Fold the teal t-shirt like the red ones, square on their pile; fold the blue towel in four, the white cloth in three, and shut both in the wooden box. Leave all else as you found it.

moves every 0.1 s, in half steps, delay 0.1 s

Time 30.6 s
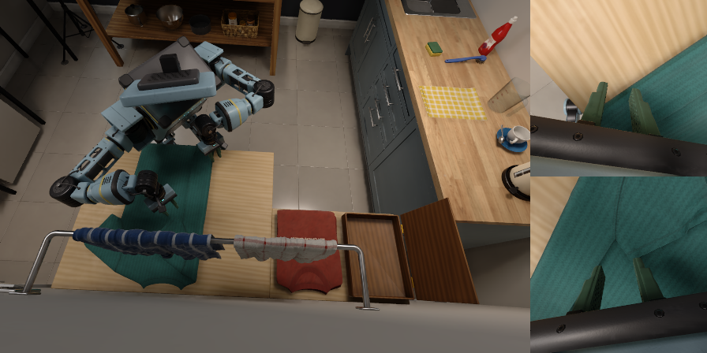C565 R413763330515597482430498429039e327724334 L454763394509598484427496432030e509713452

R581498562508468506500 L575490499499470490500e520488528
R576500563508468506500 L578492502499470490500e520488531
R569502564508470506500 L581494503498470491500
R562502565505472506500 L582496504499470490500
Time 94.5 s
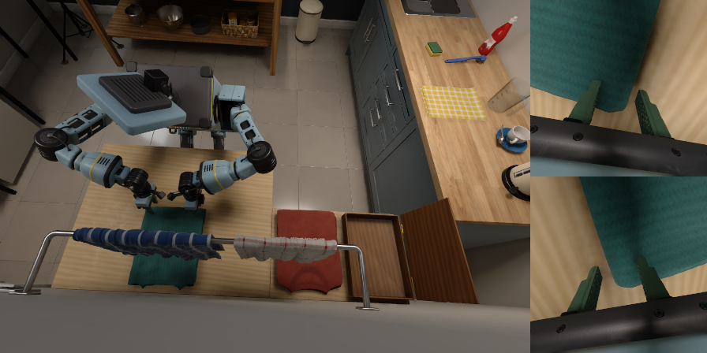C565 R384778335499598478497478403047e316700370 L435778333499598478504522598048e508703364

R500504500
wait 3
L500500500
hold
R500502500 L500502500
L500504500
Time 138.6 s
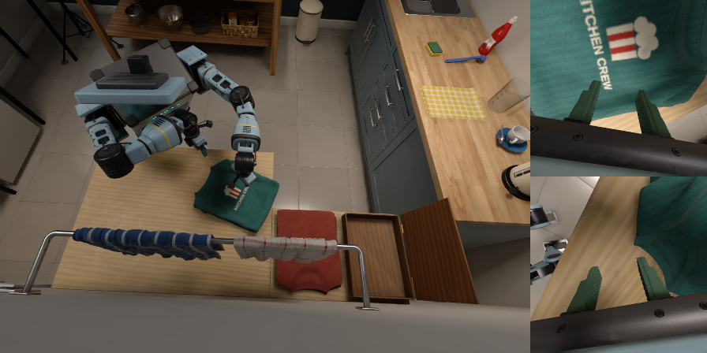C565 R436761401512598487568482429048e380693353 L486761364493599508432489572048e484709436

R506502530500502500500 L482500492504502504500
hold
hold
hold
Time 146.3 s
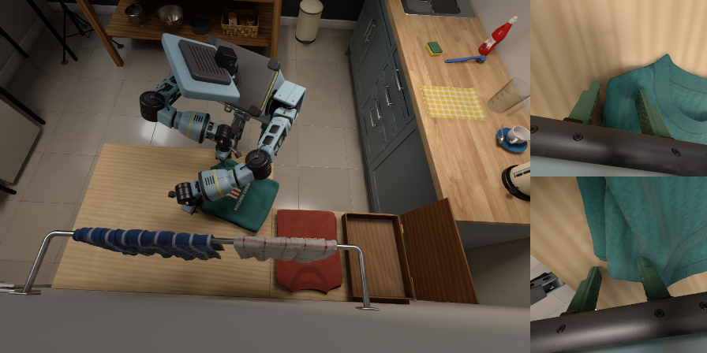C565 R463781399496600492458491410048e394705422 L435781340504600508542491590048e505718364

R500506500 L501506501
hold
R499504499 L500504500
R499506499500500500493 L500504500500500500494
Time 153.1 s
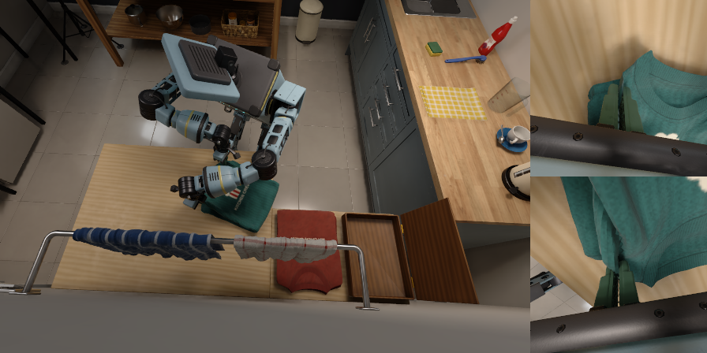C565 R462775395495600492458491410004e393703423 L438775345503600508542491590004e511714362

R529486490494500503500 L529488490506500497500
R530494489494500503500 L527496491506500497500
R527504491494500503500e533492492 L527504491506500497500e516498497
R524510494494500503500 L523510493506500497500
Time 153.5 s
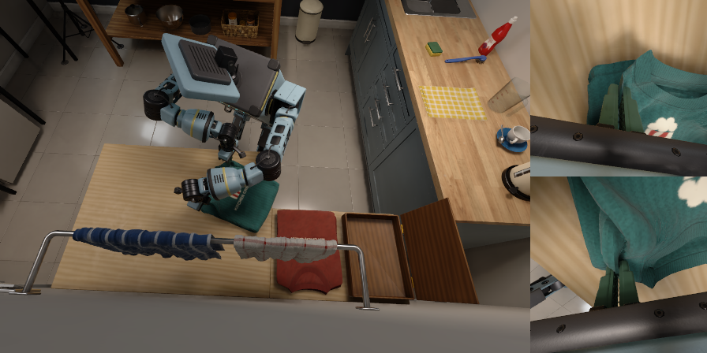C565 R468772393494599488458487410004e399702421 L445772343505599512542487590004e515714361

R520512495494500503500 L519512494506500497500
R517514495496498501500 L516516497
R510510496 L509510498501500499500
hold
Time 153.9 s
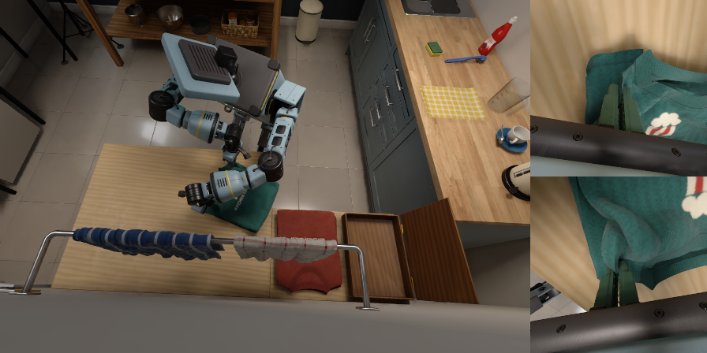C565 R472775392492599485459483410004e404701420 L449775341507599515542483589004e517714360

hold
L500500500
hold
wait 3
R497510500 L499508501
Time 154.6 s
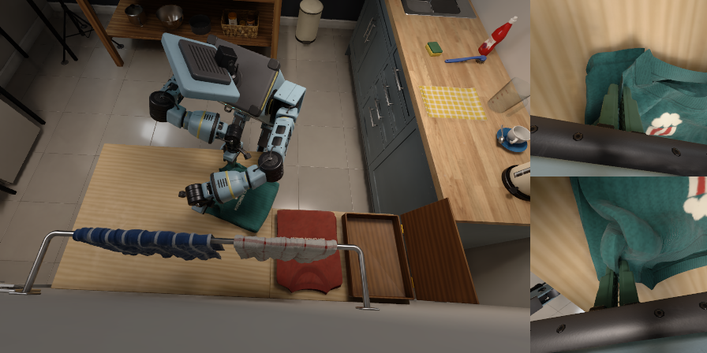C565 R472775392492598484459483410004e405702420 L449775341507599515542483589004e517715360

R494520503500502500516 L496518501501498499518
R497518508 L492518494
R502512514500500500527 L491512487500500500526
R508508517 L492508483
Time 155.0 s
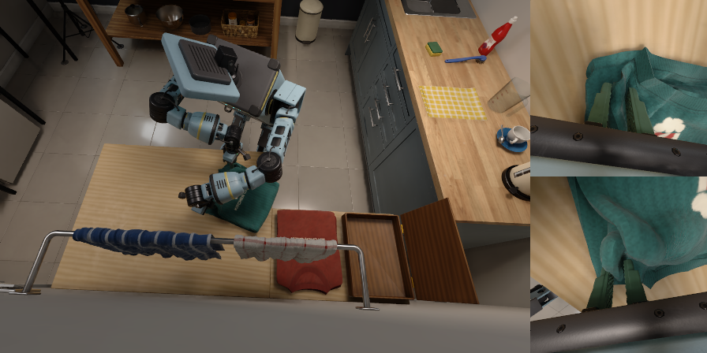C565 R472778392492599485458483411020e404703419 L448777341508598516541482589022e515717361

R508506517500500500514 L491506481500500500519
R506504513 L492506483
R505504512 L492506485
R504506507 L496506490
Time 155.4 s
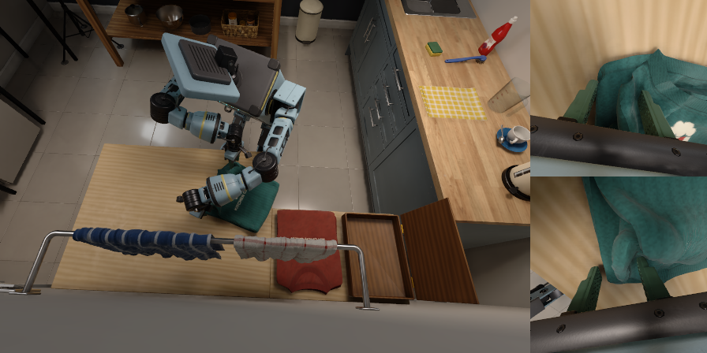C565 R473779396492598484458483411048e405703419 L446779337508598516541482589055e512718361

R501508504 L499506496
R500506500 L500508500
R500504500 L500506500
hold
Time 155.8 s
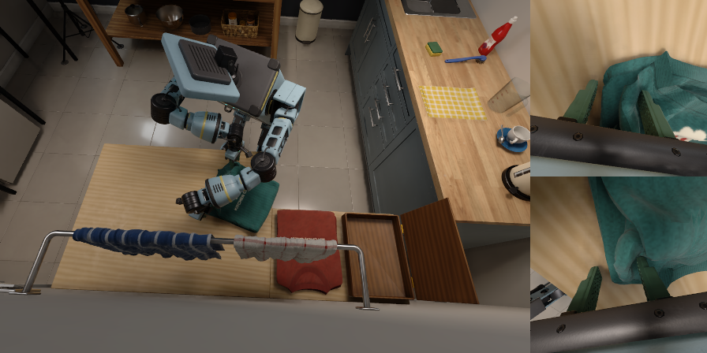C565 R474780397492598484458483411048e406704419 L445780336508598516541482589055e510719362

R500502500
hold
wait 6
R500502500 L500502500
R500504500 L500504500
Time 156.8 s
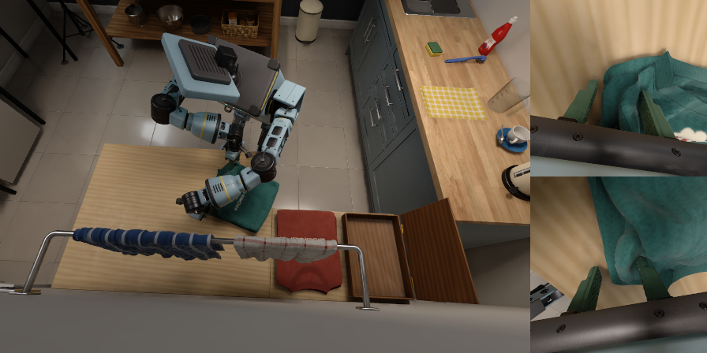C565 R474781397492598484458483411048e406704419 L445780336508598516541482589055e510720362

R500504500 L500506500
R500504500
R500504497
R500506497500500500495 L501504501500500500494
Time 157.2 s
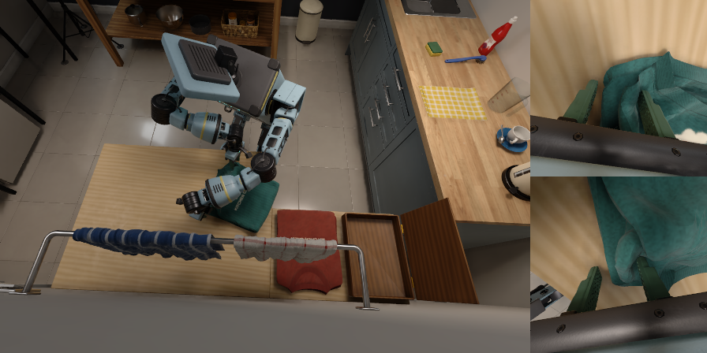C565 R474782397492598484458483411048e406705419 L445781336508598516541482589055e510720362

L503504503
R497504497500500500494 L503502506500500500493
R497504494 L503502506
R496502493500500500492 L503500506500500500490
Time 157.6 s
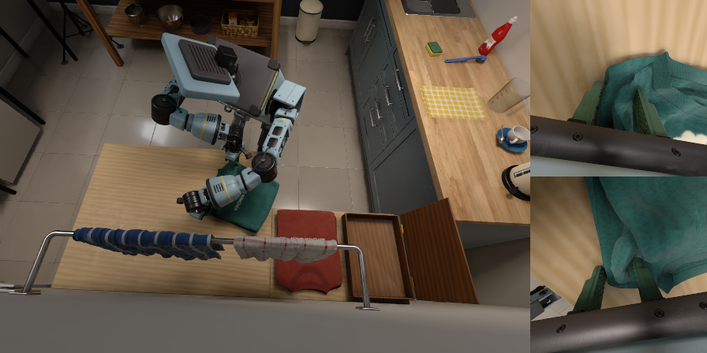C565 R473782396492598484458482411038e406705419 L446781337508598516541482589042e511720361

R496502493 L503502506500500500490
R497502494500500500495 L503502506500500500495
R497504494 L503502506
R495504494500500500493 L503502506500500500492
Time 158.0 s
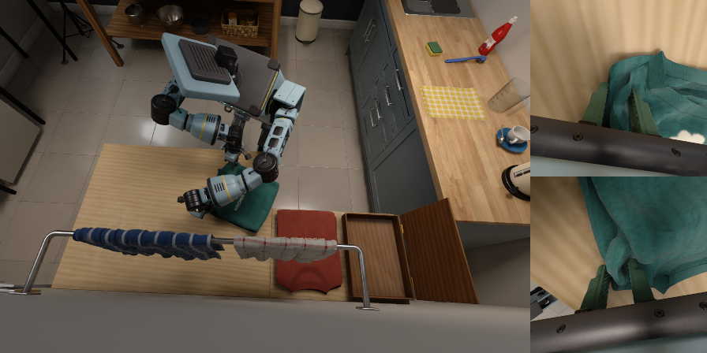C565 R473782395492598484458482411026e405705419 L446781338508598516541482589028e512720361

R496502493 L504504507
R497504494501500499494 L503504506499500501492
R497504494 L503502506
R495504494500500500492 L503504506500500500492
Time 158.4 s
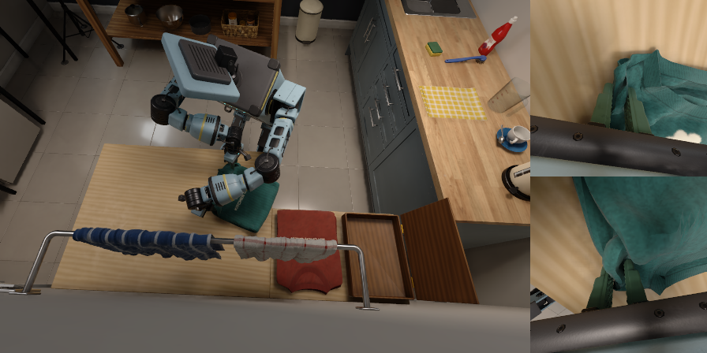C565 R472782393493598484458482411016e405705419 L447781340508599515541483590016e514719361

R495504494501500501492 L503504506500500500492
R497504497501500501495 L501506504501500501494
R499504499500500500495 L500506503501500501495
L500506503501500499495
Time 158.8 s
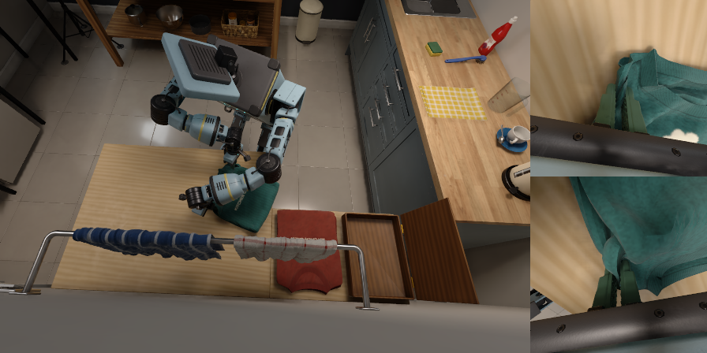C565 R472782393492598484458482411007e405705419 L448781340507599516541483590010e515719360

L499506501501500499495
L500506500500500500495
hold
hold
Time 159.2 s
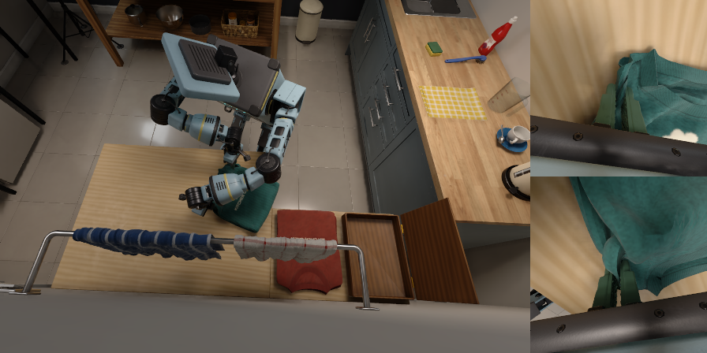C565 R472782393493598483458482411007e404705419 L448781341508598516541483590009e515719360

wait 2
R497494500504498502500 L500498500501500501500
R494482503506496503500 L501488501501498504500
R494472503506496503500 L501480501500496506500
R493466504506496503500 L499476501500496506500
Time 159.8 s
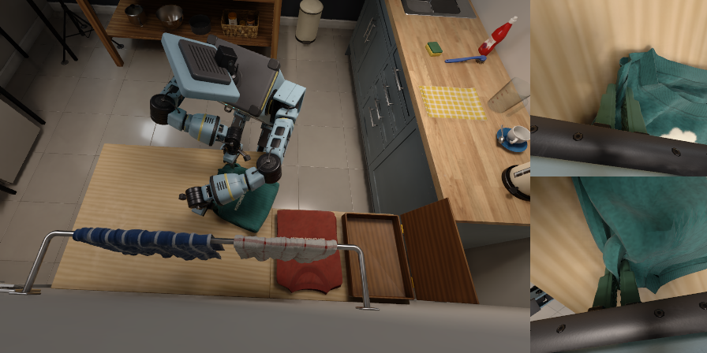C565 R472781393492599485459483410006e404705419 L448780341507598516541483590009e516718360

R491462505506496503500 L499472501500498506500
R490460504507494505500 L500468500500496506500
R487460504507494505500 L500466500500496506500
R486460502507494505500 L499466499500496506500
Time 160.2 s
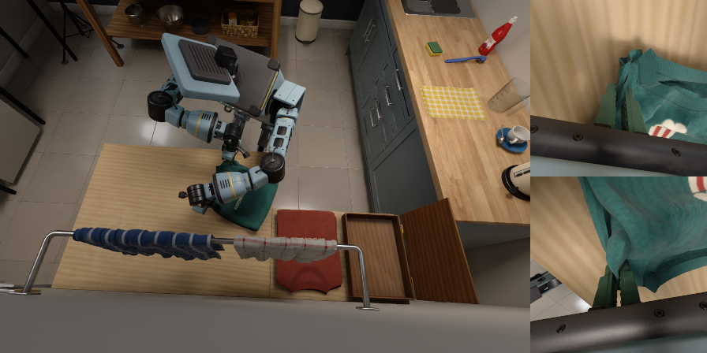C565 R470772394490599489463486408006e403701420 L448774341502599516539485591009e519716360

R481462503507492505500 L497466500498494507500
R480462502505492506500e491478511 L497466500498492507500
R479464500504490504500e488474514 L496464498498492507500e510478499
R476464500504488504500e482480513 L494464497500490506500
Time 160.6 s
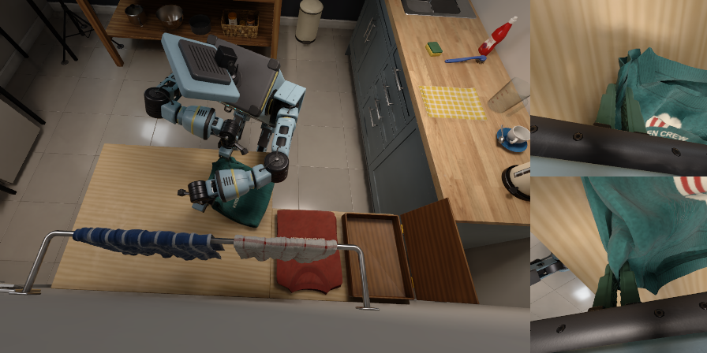C565 R466765394487599493468489406006e401697422 L447767341497599515536487592009e522713359

R470462500503488503500 L490464495498488504500
R466464498504490504500 L487468495498486504500
R463466498504490504500 L483464494498486504500
R460468498504488504500 L482466492498486504500
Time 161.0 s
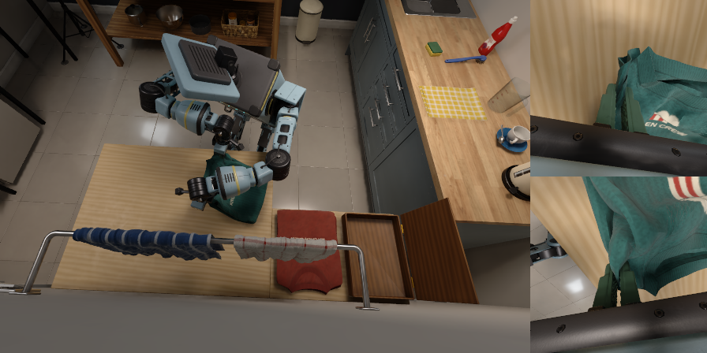C565 R460756394485599494477491403006e397694425 L445759340491599513528490596009e523709360

R458468498503488503500 L481468493497486506500
R456470496503490503500 L478470493497488506500
R456474496504490504500 L476468492498488504500
R455476495504490504500 L475470490498488504500
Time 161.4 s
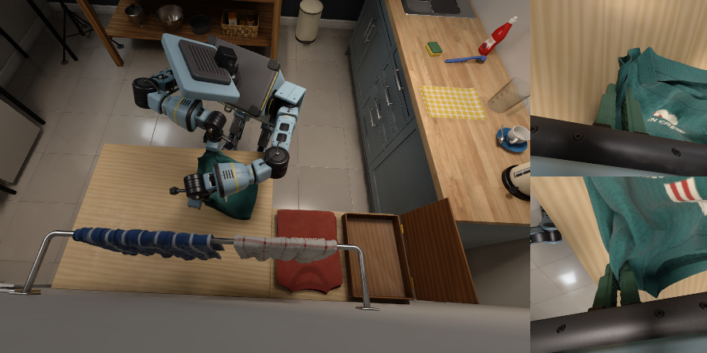C565 R451749393483598495485492401006e391692428 L441752339486598510519492598009e521706361

R455478495503490503500e472490520 L475474490498488504500
R455480495503490503500 L476476489498488504500
R458484495503492503500 L478478490498490504500
R462486494503492503500 L479480492498492504500
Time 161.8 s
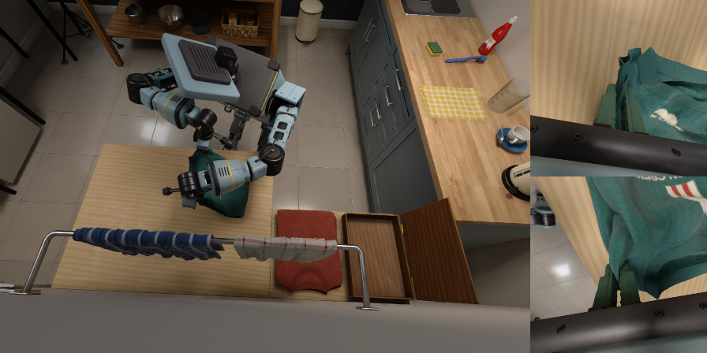C565 R441744392481598496493495400006e385690432 L436746337482598508510493599009e516704363

R466488496503492503500 L479482492498492504500
R470492497500494503500 L483484494499492501500e485488511
R483496499 L492490497499496501500e488486505
R494498500
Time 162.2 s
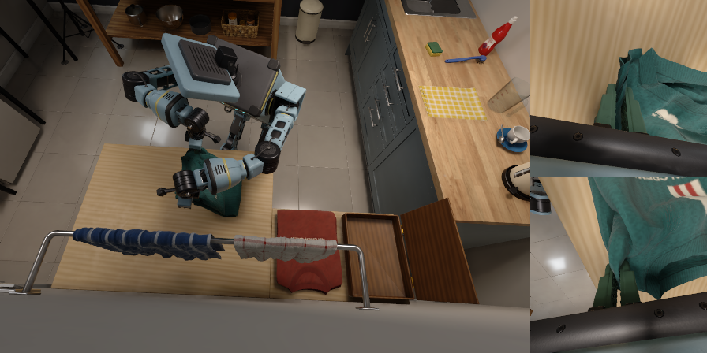C565 R434742391479598496498496400006e381690435 L432742335480598506505494600009e512702364

L501500499
hold
hold
hold
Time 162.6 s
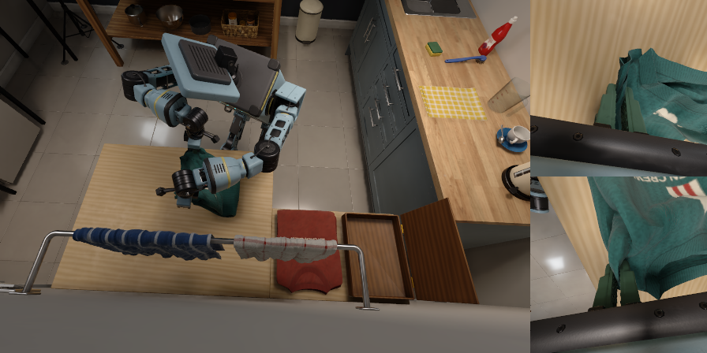C565 R433741391479598496498495400006e380690435 L431741335479598506504495600009e512702365

hold
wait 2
R489494502501496501500 L499494501500494500500
R479486503501492501500 L499488501499490501500
R473482503500488503500 L499482501499488501500
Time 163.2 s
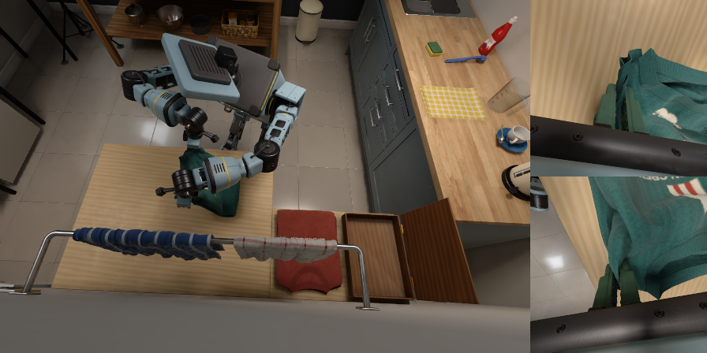C565 R431741391478598496500496400006e380690436 L431741335479598505502495600009e512701365

R470480503500488503500 L500480503500488503500
R467478503501486504500 L498480504498488504500
R466476501501486504500 L498478504497486503500
R466474501501486504500e485486522 L500476506497484503500
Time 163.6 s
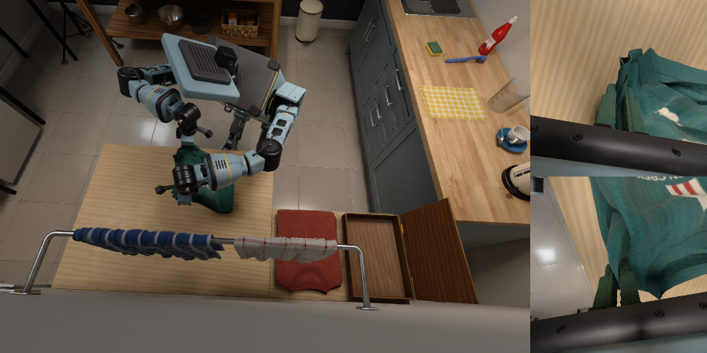C565 R425736392477597494510496401006e376689439 L431737336476597502493496600009e513699365

R463472501500484506500 L503474506497482503500
R465472500500482506500 L503472506498482504500
R463472498501482504500 L501472504498482504500
R463470498503482506500 L501470507497480506500
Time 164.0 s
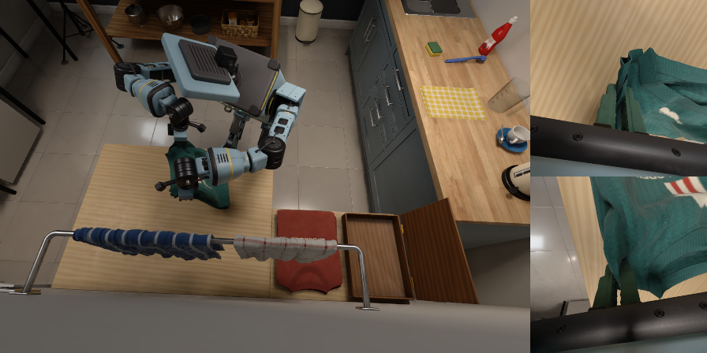C565 R417730392474596491522497403006e372687444 L431731337474596497481497598009e516696365

R466468498501482507500 L501468507496480504500
R470466497500480506500 L504466507497480503500
R470466497500480506500 L504466507498480504500e515474511
R473466497501480507500 L505468509497480506500
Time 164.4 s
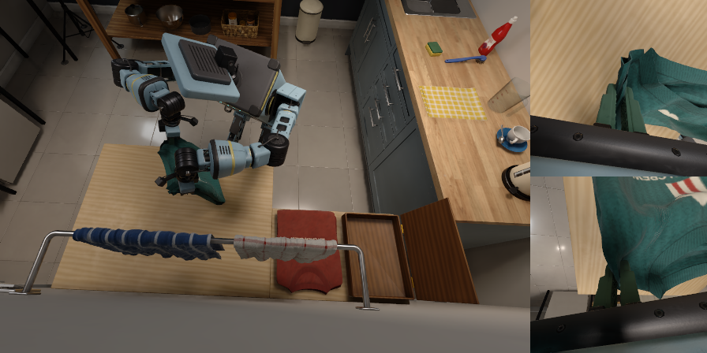C565 R410723391472595488536498407006e369686447 L432724338472595491466499594008e518692366

R479466498501480507500 L505466509497478506500
R483466496500480506500 L507464507497478503500
R485464495498480504500 L507464507497478503500
R486466494497480503500e499486514 L509464510497480503500
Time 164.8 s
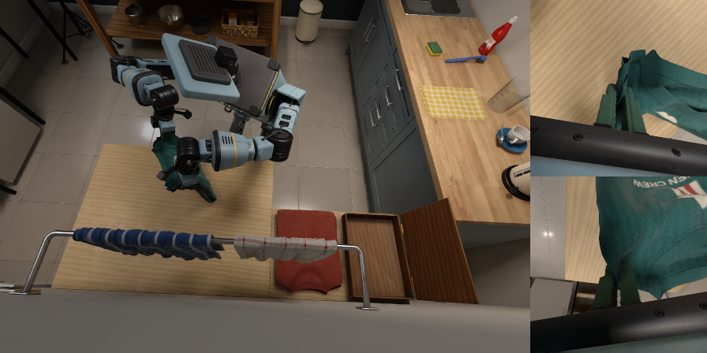C565 R406717391470594484548500412006e368684450 L433718340470594485454500589008e521687368

R489466491497480503500 L514464512497480503500
R491466490497480503500 L518466511497480503500
R491466490497482503500 L519466512497480503500e513492502
R492466488498482504500 L521466511500480503500e511500498
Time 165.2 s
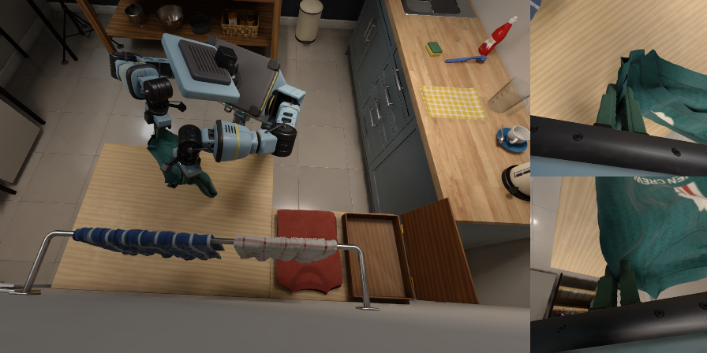C565 R403709389471593477562500421006e368682453 L436709342471593477439501579008e524682370

R494466487498482504500 L522466512500480503500e511500498
R496470487499482501500 L524468511499480501500
R496472487499482501500 L524470511499482501500
R496472487497484503500 L522470512499484501500
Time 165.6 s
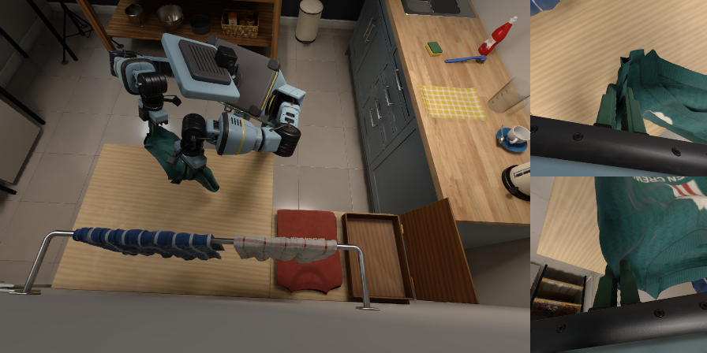C565 R402702386473592472572500430006e368680453 L441702345473592472429500570008e527681370

R498472489497484503500 L523472514497484503500
R501476489499486501500 L522474512499486501500
R501478489499488501500 L522476510499486501500
R501480489499488501500 L518478508499488501500
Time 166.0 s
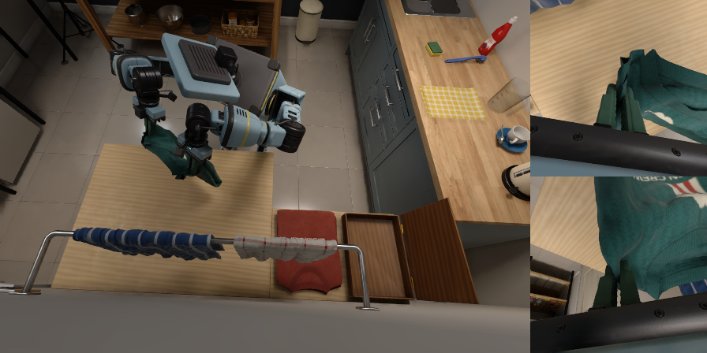C565 R401696383475591468579500438006e369679453 L446696348475591468421500562008e530678372

R500482492499490501500 L517482506499490501500
R500488494 L510488505500494500500
hold
R500500500
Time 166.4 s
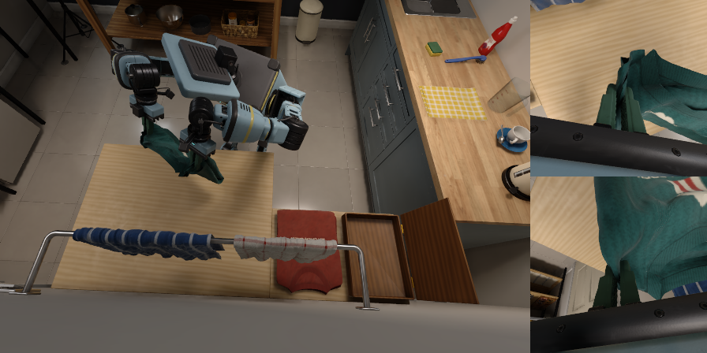C565 R401693382476591466582500443006e371679453 L448693349476591466418500557008e532676374

hold
hold
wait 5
B498503503
B494510508
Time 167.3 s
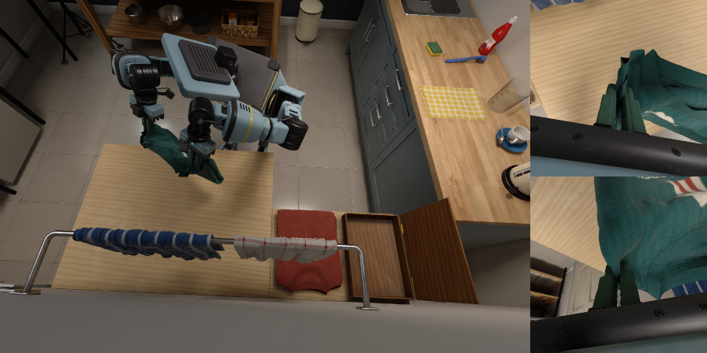C565 R401693382476591466582500443006e371679453 L448693349476591466418500557008e532676374

B489518513
B484525518
B481529522
B479531524
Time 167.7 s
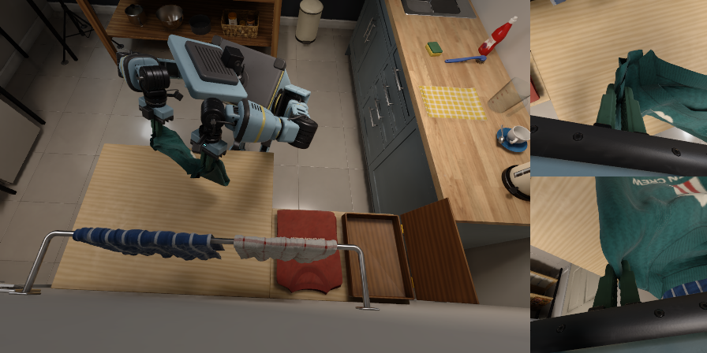C565 R413693379478591465584500446006e380679449 L461693348478591465416500554008e544676376

B480530524
B483527521
B486522517
B490515512
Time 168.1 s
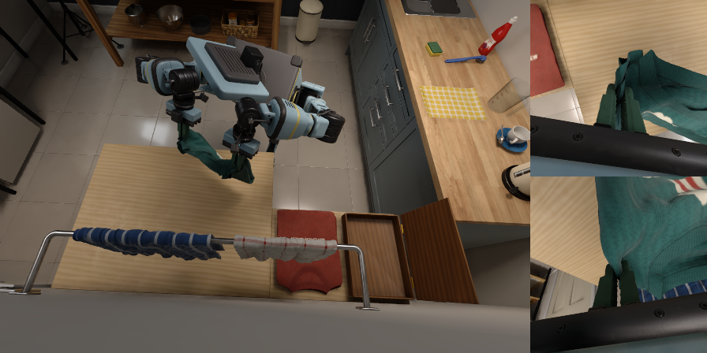C565 R437693377480591464588500452006e398679444 L487693349480591463412500548008e567676382

B496507506
B499504503
B500508505
B498515510
